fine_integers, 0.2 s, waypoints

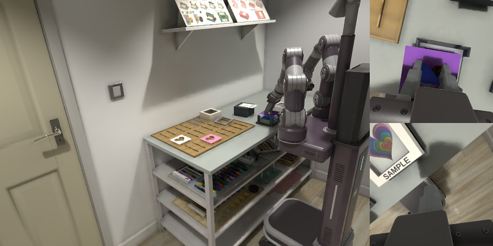R 270 -373 914, 9 -5 -99, -48 -88 -1, 0. L 363 -100 896, 42 3 -91, 6 -100 -1, 33. Base. Camera -434 1260 1445, 72 -58 -37, -65 -75 -8
26985,-37309,91395,30196,-7737,1604,0,36325,-10015,89593,-30454,-963,-6699,3328,0,0,0

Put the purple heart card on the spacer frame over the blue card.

26996,-37288,91397,30187,-7733,1590,0,36346,-10007,89595,-30464,-964,-6694,3468,0,-5,0
